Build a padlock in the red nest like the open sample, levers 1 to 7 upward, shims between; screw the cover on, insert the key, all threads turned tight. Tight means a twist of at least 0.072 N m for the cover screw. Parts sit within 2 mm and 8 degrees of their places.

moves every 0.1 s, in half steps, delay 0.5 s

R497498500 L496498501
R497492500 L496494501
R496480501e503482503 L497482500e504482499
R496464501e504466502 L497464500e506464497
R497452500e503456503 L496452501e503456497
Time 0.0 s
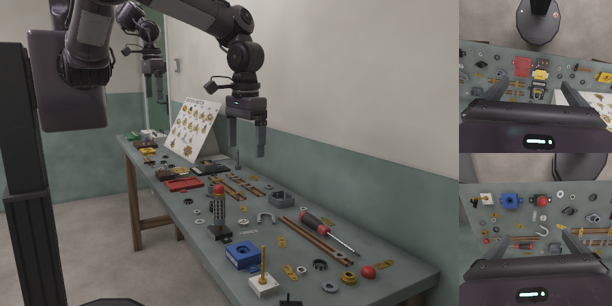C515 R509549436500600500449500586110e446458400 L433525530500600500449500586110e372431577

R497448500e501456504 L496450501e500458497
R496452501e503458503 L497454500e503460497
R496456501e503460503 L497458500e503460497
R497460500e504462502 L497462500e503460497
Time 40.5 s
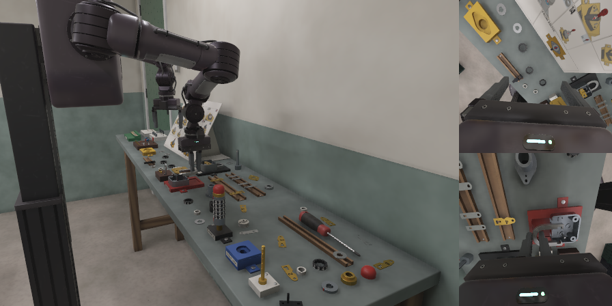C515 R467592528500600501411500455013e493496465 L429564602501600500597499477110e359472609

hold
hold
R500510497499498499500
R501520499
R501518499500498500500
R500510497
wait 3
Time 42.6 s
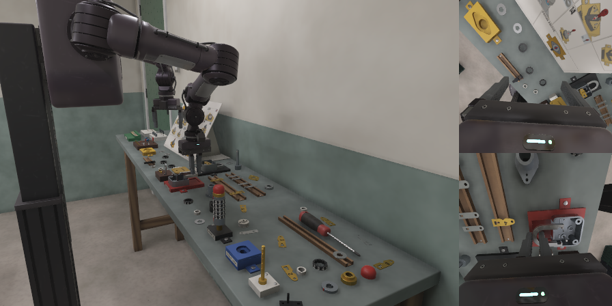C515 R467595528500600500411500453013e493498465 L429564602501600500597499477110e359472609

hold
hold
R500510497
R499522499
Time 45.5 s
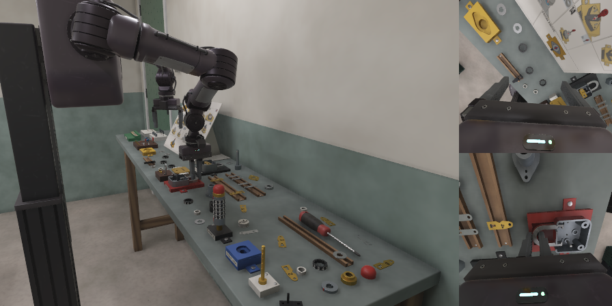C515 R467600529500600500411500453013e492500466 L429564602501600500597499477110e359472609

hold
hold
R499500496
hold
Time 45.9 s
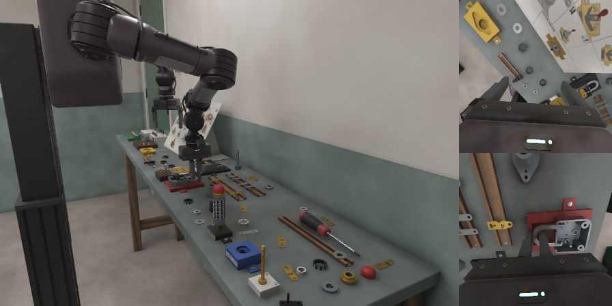C515 R467600529501600500412501453013e492500466 L429564602501600500597499477110e359472609

hold
hold
hold
R500498497500500500479
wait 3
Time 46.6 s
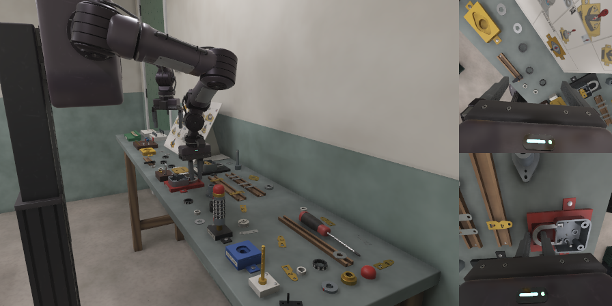C515 R467600529501600500412501453021e492500466 L429564602501600500597499477110e359472609

hold
hold
hold
hold
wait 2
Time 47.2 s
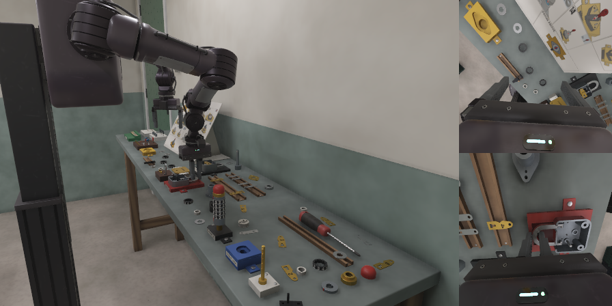C515 R467600529501600500412501453013e492500466 L429564602501600500597499477110e359472609

R499500496
R499500496499500501500
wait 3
R496502496
hold
R494502494
hold
hold
R499500499
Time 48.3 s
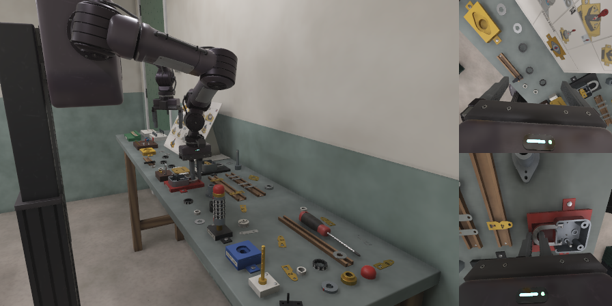C515 R467600528500600500411500454013e492500466 L429564602501600500597499477110e359472609

R499502499
hold
hold
hold
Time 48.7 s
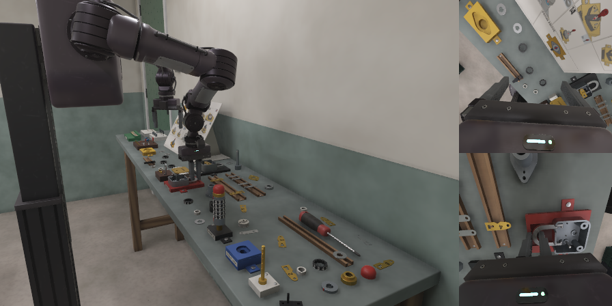C515 R467600528500600499412500453013e492501466 L429564602501600500597499477110e359472609

R499502496500500500510
R499502496500500500508
hold
hold
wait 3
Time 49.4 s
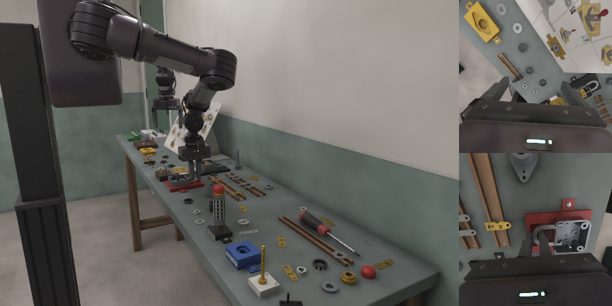C515 R467600528500600500411500453013e492501466 L429564602501600500597499477110e359472609

hold
R501482499
R501460499500500500495
R499430499e513452502
R500408497e515416507
R502404490500504500500e514408500
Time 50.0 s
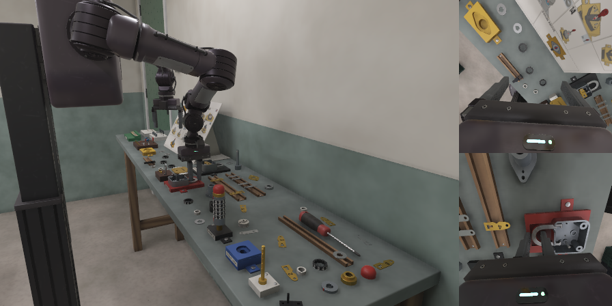C515 R466600528500600500412500453021e492501466 L429564602501600500597499477110e360472609

R503412480500512500500e512414489 Le508494500
R514436457500522500500
R524462433500530500500
R530484416500540500500
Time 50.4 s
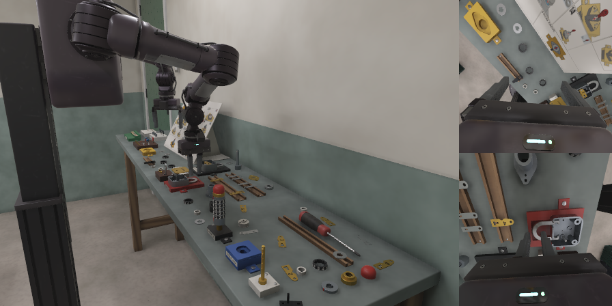C515 R467589528500600500412500453021e494490466 L429564602500600500597500477110e359472609

R534496407500548500500
R532500406499552501500
R532500409500556500500
R532500412500558500500
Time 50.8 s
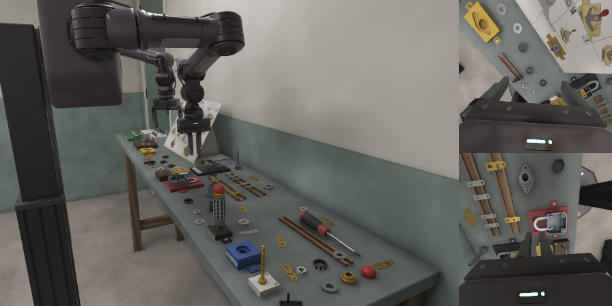C515 R469573522501600500406501465016e499478457 L429564602501600500597499477110e359472609

R532498412500560500500
R532498412500560500500
R532500412500560500500e477496406
R531500413500560500500
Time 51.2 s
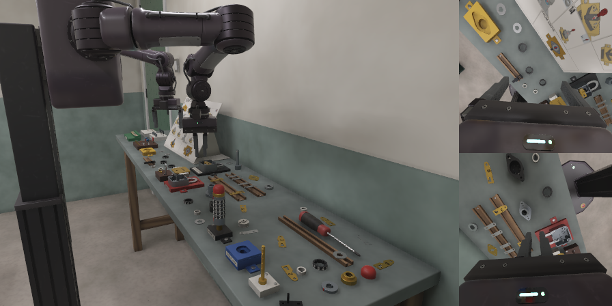C515 R475572504500600500400500496016e502479440 L429564601501600500597499477110e359472609

R530498416500560500500
R531500413500560500500
R532500412500560500500
R532500412500558500500
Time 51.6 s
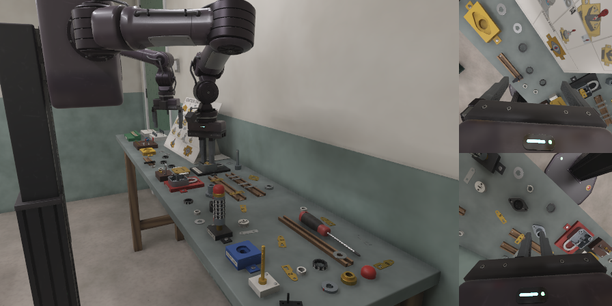C515 R483571485500600500409500541016e500480417 L429564602501600500597499477110e359472609

R533498410500556500500
R534498407499554499500
R534500405497550500500
R535500403500544500500
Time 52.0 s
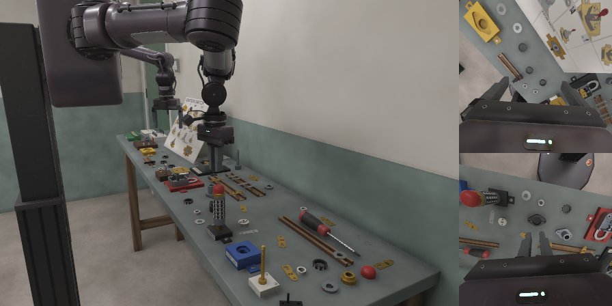C515 R491572464500600500442500581016e487480391 L429564602501600500597499477110e360471609

R538498401500538500500
R538498395500522500500
R538498392
R540498391e459504481
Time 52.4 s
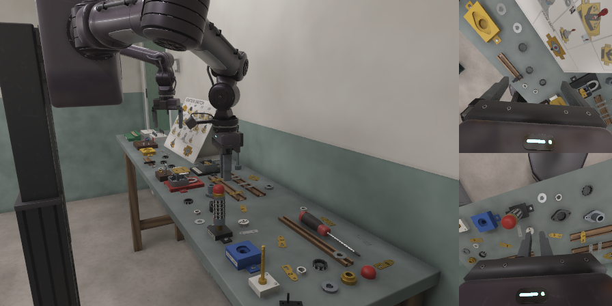C515 R498571444500600500481500598016e473480376 L429564601501600500597499477110e360471609

R541500389499500499500e469506488
R540500391e478506494
R540498391
R540498394
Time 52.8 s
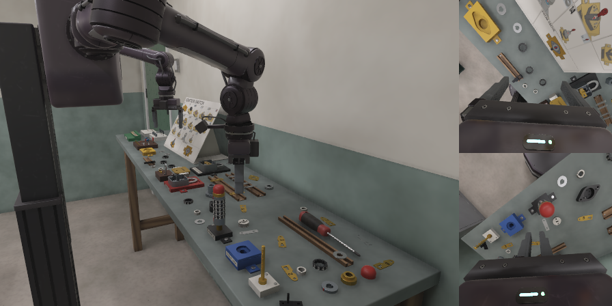C515 R507571421500600500504500600016e459480368 L429564601501600500597499477110e360471609

R538500395
R532510409
R526524429
R517548454
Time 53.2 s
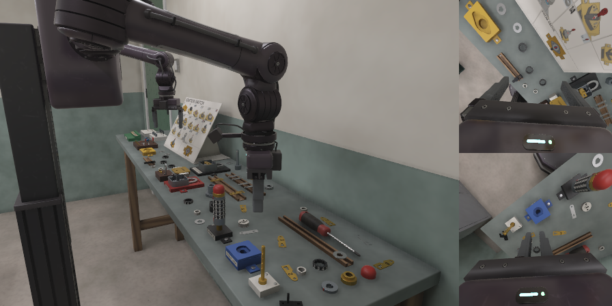C515 R516571396500600500504500600016e453481365 L429564601501600500597499477110e360471609

R508568476
R500568492
R499556499
R497538503
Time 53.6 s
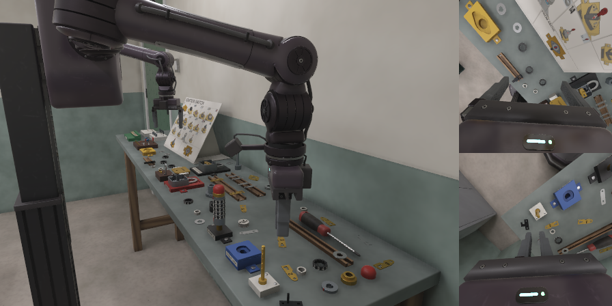C515 R524573377500600500504500600016e454480365 L429564601500600500597500477110e360471609

R497522500
R497508500
hold
hold
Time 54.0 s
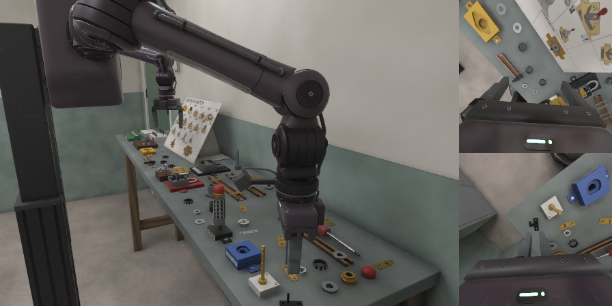C515 R526586369500600500504500600016e461481368 L429564601500600500597500477110e360471609

hold
R497498503
R497496506
hold
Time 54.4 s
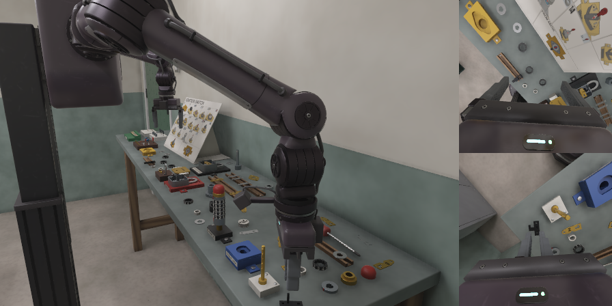C515 R526592369500600500504500600016e463482370 L429564601500600500597500477110e360471609

hold
hold
R500514503
R501528504
R501534504
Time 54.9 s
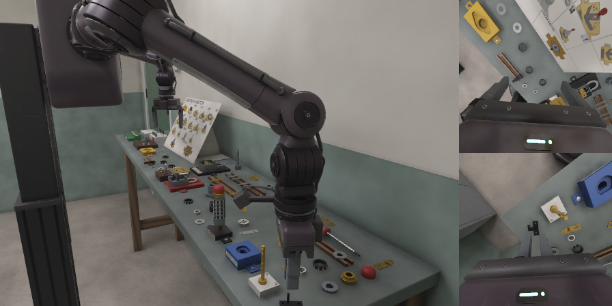C515 R526592370500600500504500600016e463482370 L429564601500600500597500477110e360471609

R499532501
R499522501
R497512500
hold
hold
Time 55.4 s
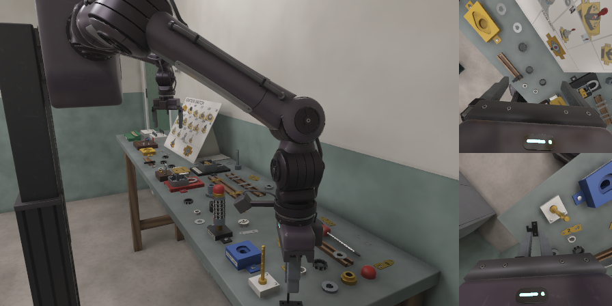C515 R527595371500600500504500600016e465482371 L429564601501600500597500477110e360471609

R499498501
hold
R497498500500500500484
hold
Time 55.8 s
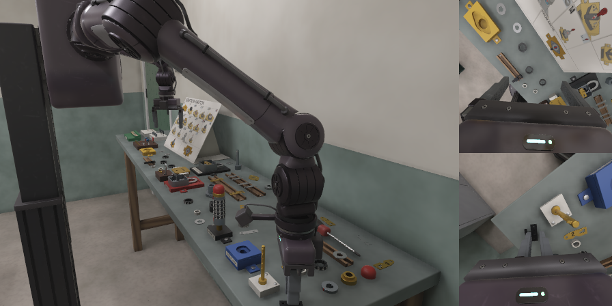C515 R527601371500600500504500600016e468484373 L429564601500600500597500477110e360471609

hold
hold
R499498501
hold
hold
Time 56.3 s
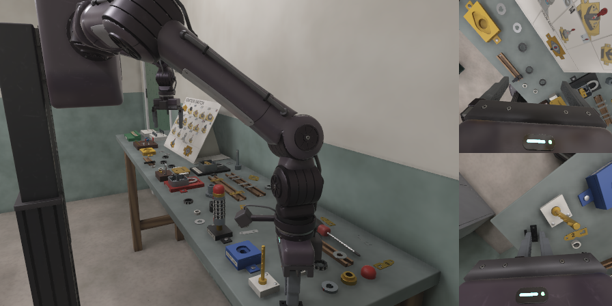C515 R527601371500600500504500600016e468484373 L429564601500600500597500477110e360471609

hold
R497478500
R497456500
R497428500
R496404501
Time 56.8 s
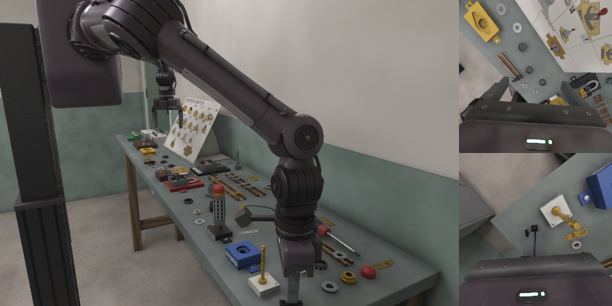C515 R527601371500600500504500600002e468484373 L429564601500600500597500477110e360471609

R494392503
R494394508e471498487
R487412524501494501500e478502491
R478434543501486501500e479504492
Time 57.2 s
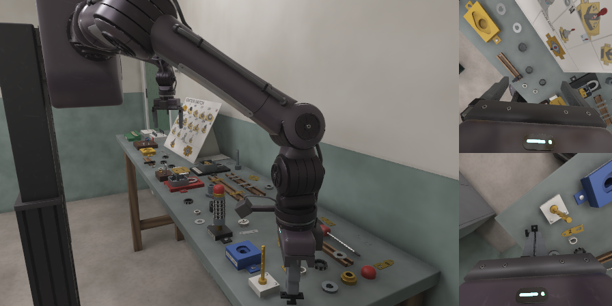C515 R527595371500600500504500600002e466483371 L430564601500600500597500477110e360471609

R466462571499480501500
R455484592499476501500
R449494601500472500500e493488498 Le504498499
R449496603500468500500 Le499506501
